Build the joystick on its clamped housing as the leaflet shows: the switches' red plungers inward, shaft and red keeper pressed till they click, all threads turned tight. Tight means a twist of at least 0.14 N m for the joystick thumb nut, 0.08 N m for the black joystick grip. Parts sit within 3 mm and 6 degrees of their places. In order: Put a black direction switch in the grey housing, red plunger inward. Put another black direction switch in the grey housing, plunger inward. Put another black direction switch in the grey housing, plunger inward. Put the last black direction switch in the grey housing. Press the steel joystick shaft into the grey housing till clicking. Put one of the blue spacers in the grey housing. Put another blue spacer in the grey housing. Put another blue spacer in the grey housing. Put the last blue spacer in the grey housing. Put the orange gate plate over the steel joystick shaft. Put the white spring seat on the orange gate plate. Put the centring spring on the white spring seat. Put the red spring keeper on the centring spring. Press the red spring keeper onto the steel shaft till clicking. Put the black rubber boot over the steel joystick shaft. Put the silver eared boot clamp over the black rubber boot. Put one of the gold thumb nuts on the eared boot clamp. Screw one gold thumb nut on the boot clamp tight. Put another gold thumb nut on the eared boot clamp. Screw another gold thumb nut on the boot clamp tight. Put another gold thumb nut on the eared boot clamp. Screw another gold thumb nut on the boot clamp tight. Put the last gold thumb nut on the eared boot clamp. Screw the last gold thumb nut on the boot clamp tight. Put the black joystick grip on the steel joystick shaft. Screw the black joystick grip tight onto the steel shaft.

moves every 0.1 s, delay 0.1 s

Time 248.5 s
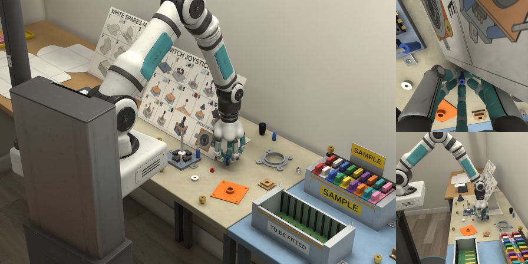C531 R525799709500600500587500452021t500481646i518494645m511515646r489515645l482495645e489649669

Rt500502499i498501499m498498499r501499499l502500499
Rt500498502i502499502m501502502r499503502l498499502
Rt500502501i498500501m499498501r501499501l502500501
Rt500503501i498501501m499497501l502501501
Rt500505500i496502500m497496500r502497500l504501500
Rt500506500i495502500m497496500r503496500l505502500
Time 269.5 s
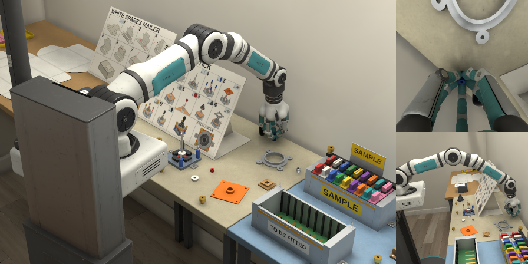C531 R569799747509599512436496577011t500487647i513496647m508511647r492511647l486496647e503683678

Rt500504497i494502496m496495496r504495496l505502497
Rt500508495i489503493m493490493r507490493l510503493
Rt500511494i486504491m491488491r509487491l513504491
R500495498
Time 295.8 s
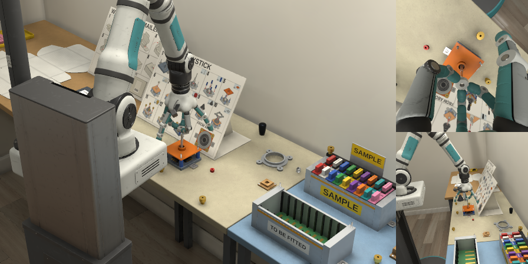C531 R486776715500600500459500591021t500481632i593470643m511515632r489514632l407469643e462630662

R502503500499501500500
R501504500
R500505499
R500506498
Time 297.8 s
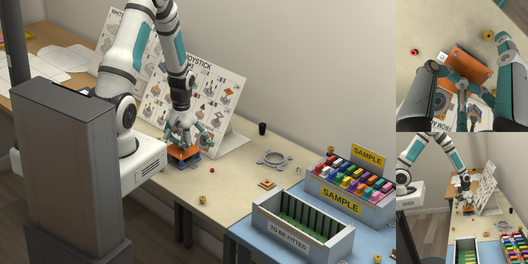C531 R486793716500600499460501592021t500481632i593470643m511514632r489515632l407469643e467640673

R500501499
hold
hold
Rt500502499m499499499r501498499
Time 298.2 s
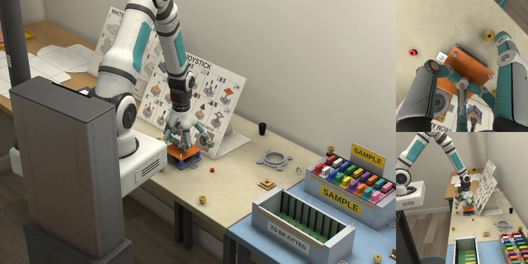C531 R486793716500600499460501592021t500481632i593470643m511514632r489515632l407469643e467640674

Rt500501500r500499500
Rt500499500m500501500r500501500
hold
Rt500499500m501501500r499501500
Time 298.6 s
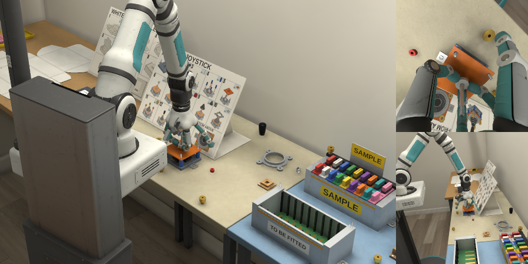C531 R486793716500600499460501592023t500480632i593470643m512515632r489516632l407469643e467640674

Rt500498500m501501500r499501500
Rt500496500m502503500r498503500
Rt500496500m502503500r498503500
Ri509497495m502503500r498503500l491497495
Ri513496492r498502500l486496491
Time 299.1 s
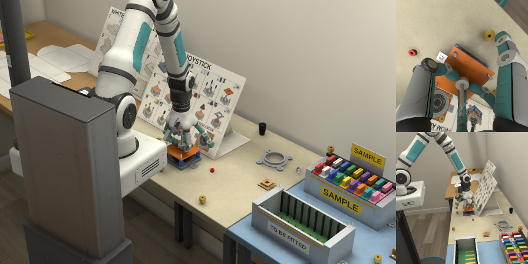C531 R486793716500600499460501592030t500476632i595469643m514518632r487518632l405469642e467640674

Ri513496491l486496490
Ri509497493l489497492
Ri508497493l493498494
hold
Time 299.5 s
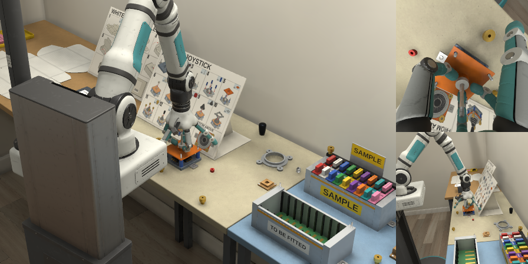C531 R486793716500600499460501592032t500475632i609465633m514519632r486520632l390464632e467640674

Rl497499498
R501498498t500502500i502499498m499500500r501499500
R501492498i501500499l500499500
R500485499t500503499i496501503m498498499r502498499l504501503
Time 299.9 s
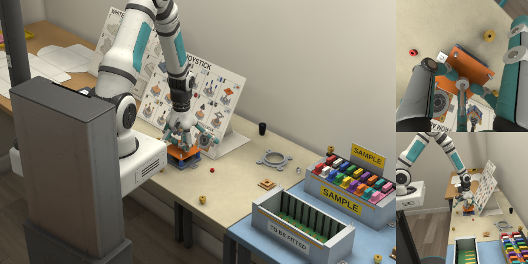C531 R487792716500600499460501592031t500477632i612463630m514519632r486519632l388464630e467639673

R500478499t500499500i501500499m500500501r501500500l499500499
R500473499t500502499i500500501m499499499r501499499l499500499
R501471499t500500501i503499498m500500501r500500501l497499498
R503471497500503500500
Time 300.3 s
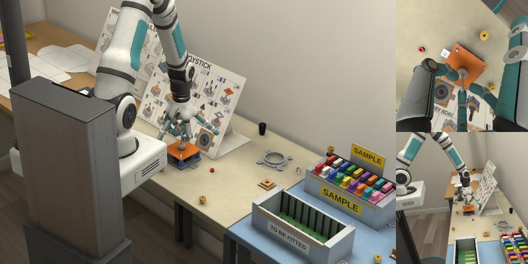C531 R487781716500600499460501592028t500478632i612463630m513518632r487518632l388463629e464633666

R513473490500515500500
R524478482500529500500
R532490476500539500500
R535501472500544500500
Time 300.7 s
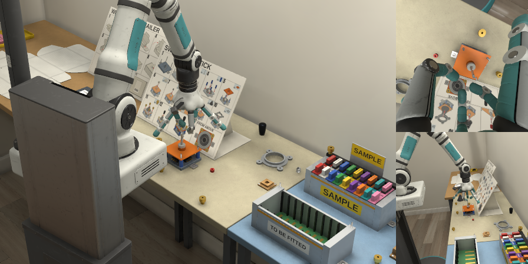C531 R496773709500600499498501600029t500478633i613463629m513518633r487518633l389464631e465628657

R536508472500545500500
R536511474500545500500
R538512478500545499500
R541511482500545499500
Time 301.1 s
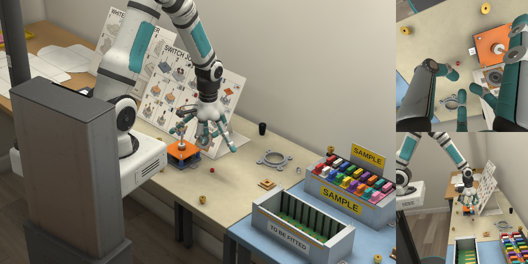C531 R512777698500600500563500578029t500478633i613463629m513518633r487518633l389464631e475630655

R543510487500545499500
R545509490500545499500
R546508493500544500500
R547508495500544500500
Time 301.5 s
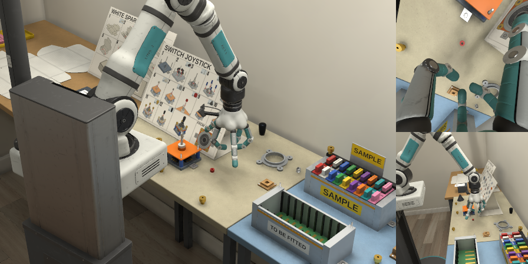C531 R532782694499600500598501520029t500478633i613463629m513518633r487518633l389464631e486637655

R547508498500543499500
R548507500500543499500
R548507501500542499500
R547507502500541499500
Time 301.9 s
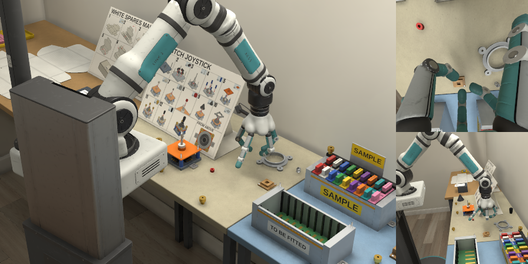C531 R553786694499600500590500456029t500478633i613463629m513518633r487518633l389464631e498646656

R545508502500541499500
R544508502500540499500
R542509502500537499500
R539511503501535499500
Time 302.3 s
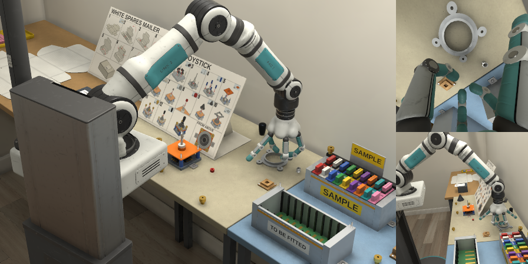C531 R573790695500600499549500413029t500478633i613463629m513518633r487518633l389464631e508659656

R533518503501530499500
R524523503500522500500
R513522503500513500500
R505516501500505499500
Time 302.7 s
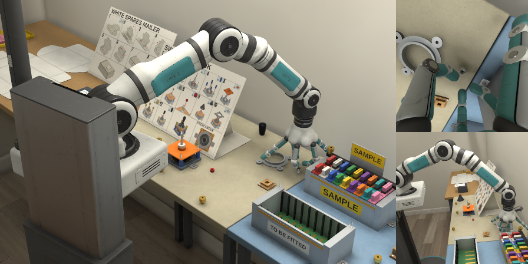C531 R584799696499600500516500401029t500478633i613463629m513518633r487518633l389464631e515673658

R500508500
hold
hold
hold
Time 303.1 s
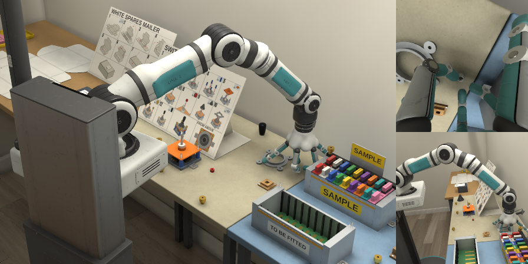C531 R585801696500600500515500401029t500478633i613463629m513518633r487518633l389464631e515675658

hold
hold
hold
R498499500
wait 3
R499503501501501500500
R498508502
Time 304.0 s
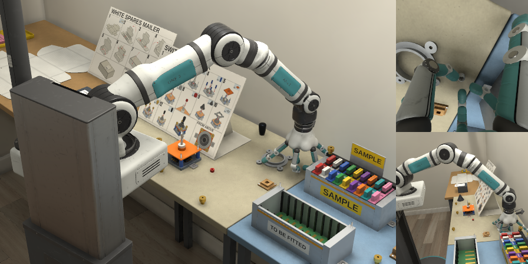C531 R584801697500600500515500401029t500478633i613463629m513518633r487518633l389464631e515674658

R498511501
R499511500
R499507500
hold
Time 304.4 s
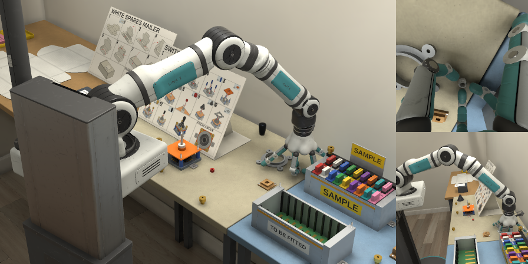C531 R584806697500600500514500401029t500478633i613463629m513518633r487518633l389464631e516678659

hold
hold
Rt500504500m498497500r502497500
Rt500505500m497496500r503495500
Rt500505500m497496500
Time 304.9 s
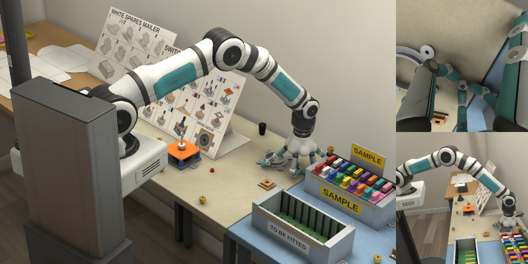C531 R584806697500600500515500401024t500481633i613463629m512516633r488516633l389464631e516678659

Rt500505500m497496500r503495500
Rt500505500m497496500r503495500
Rt500505500m497496500r503496500
Rt500505500m497495500r504495500
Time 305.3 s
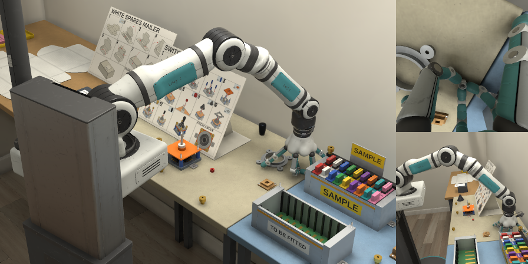C531 R584806697500600500515500401013t500486633i613463629m509512633r491511634l389464631e516678659

Rt500501498m499499498r501499498
Rt500503496i497501503m498497496r502497496l501500501
Ri494502505l504501504
R499495499t500503498i494502505m498498498l506502505
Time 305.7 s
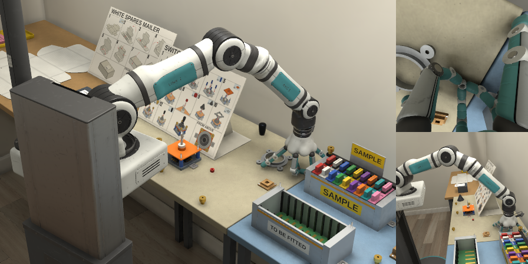C531 R584806697500600500515500401011t500487632i610464631m509511632r492511632l390464632e516678659

R498487500i494502505r502498498l506502505
R491478502i494502505l506502504
R477470504500501500500i494502505l506502504
R463467506500502500500i494502504l506502504
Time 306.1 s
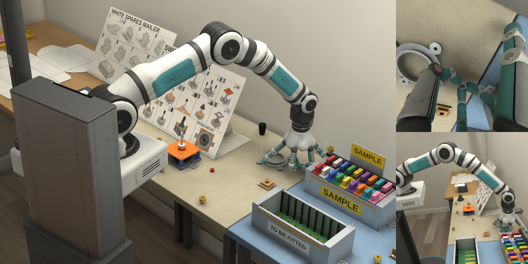C531 R579798698500600501514501401011t500487632i603466638m508511632r492511632l398467638e512669659

R454470508500503500500i497501502l506502504
R449476508500503500500l506502504
R447481508500503500500i497501501
R446483508499503501500
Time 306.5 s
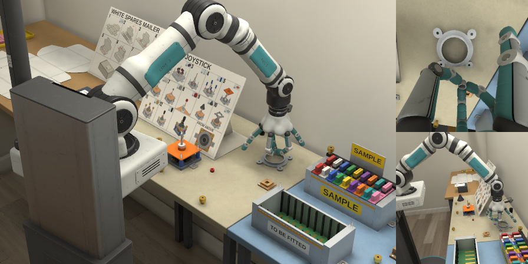C531 R558787702501600501510501400011t500487632i599468640m508511632r492511632l404469642e500651660

R446484508499503501500
R446485508500503501500i496501502
R446484508500503501500
R447484507500503501500
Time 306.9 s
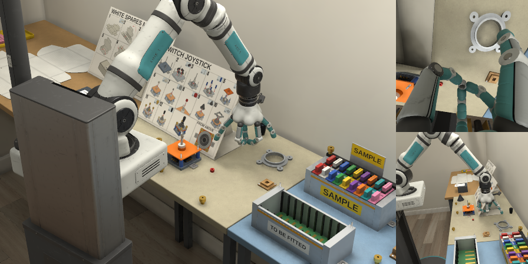C531 R534781706500600500505500400011t500487632i595469642m508511632r492511632l405469642e486640660

R447484508500503500500
R447483508
R447482509500502501500
R448483509
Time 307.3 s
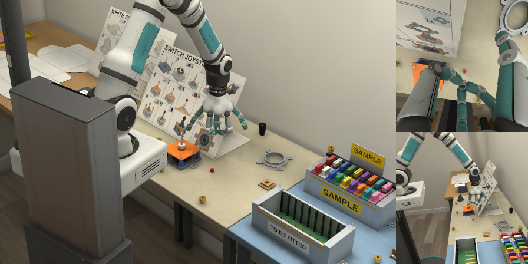C531 R510773710501600500501500400011t500487632i593469643m508511632r492511632l405469643e472631659

R449484509500501501500
R454491508500501501500
R461504507
R472513505500501501500
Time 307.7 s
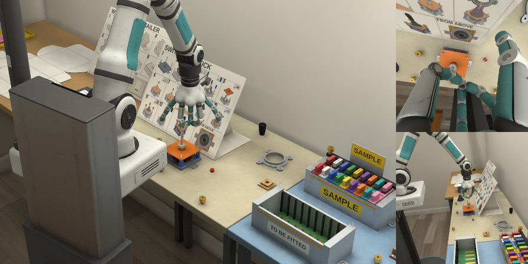C531 R490770715501600500500500400011t500487632i593469643m508511632r492511632l405469643e462628658

R485516502
R495512500
hold
R501500498501500500500
